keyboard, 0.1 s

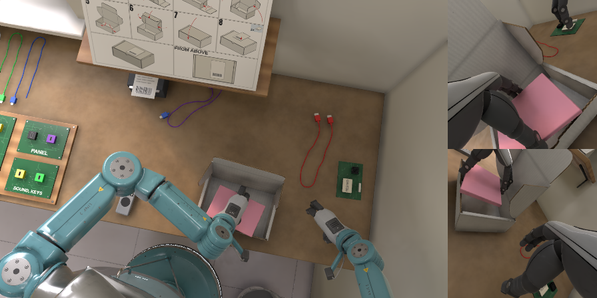R 274 1163 40, 0 100 0, -45 0 89, 72, tips 15 3 124, 21 91 126, 4 90 125. L 39 1181 81, 0 100 -1, -44 -1 -90, 96, tips 15 9 124, 21 -102 125, 4 -102 126. Base. Camera 1286, 0 98 22, 100 0 0

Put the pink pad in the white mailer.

L> d2 f14 w4 q2 x14
